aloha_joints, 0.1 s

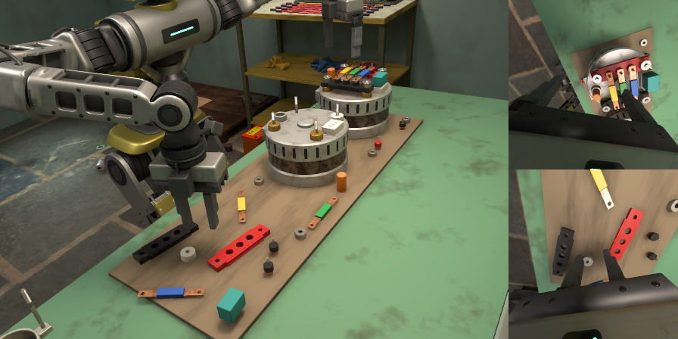R joints 114 62 -122 102 -81 77 -78, 437 -326 908, 0 1 -100, 91 40 1, 37. L joints 119 62 -103 111 -72 97 -69, 390 270 1032, 0 0 -100, 88 -48 0, 110. Torso joints 369. Base. Camera 890 -689 1338, -56 64 -52, 79 61 -10
[2.083, 1.075, -1.789, 1.945, -1.261, 1.699, -1.212, 1.00, 1.992, 1.078, -2.134, 1.779, -1.412, 1.343, -1.359, 0.34, 0.369, 0.000, 0.000, 0.000]

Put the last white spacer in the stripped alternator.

[2.083, 1.075, -1.790, 1.944, -1.261, 1.699, -1.213, 1.00, 1.966, 1.148, -2.149, 1.762, -1.452, 1.328, -1.431, 0.34, 0.369, 0.000, 0.000, 0.000]
